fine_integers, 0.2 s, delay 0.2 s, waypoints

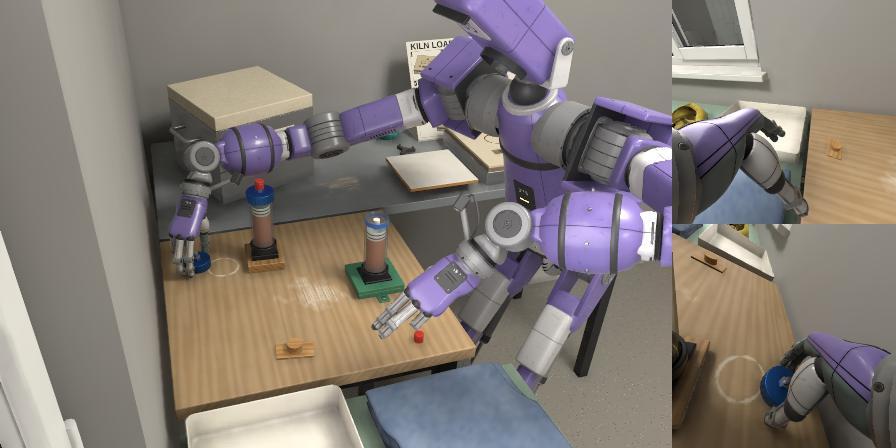R 648 -373 17, 0 0 -100, 79 61 0, 70, tips 15 4 125, 24 89 126, 6 90 125, -10 40 66. L 511 139 151, 9 -49 -87, -98 -18 0, 96, tips 15 9 124, 23 -103 125, 6 -103 125, -10 -40 66. Base. Camera 1072 714 818, -50 -68 -53, -81 59 0
64818,-37346,1749,13786,28226,27,7050,1506,399,12465,2373,8925,12550,634,8971,12531,-1004,4015,6633,51108,13916,15144,21155,-17667,5625,9600,1534,911,12398,2327,-10262,12532,600,-10258,12550,-996,-4001,6560,0,0,0

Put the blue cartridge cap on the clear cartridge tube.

64822,-37360,1768,13790,28219,23,6005,1511,910,12465,2372,8312,12551,630,8269,12533,-1004,4016,6652,51066,13814,15116,21095,-17710,5595,9575,1536,927,12456,2321,-10268,12570,596,-10277,12548,-1044,-4021,6521,-32,4,-1
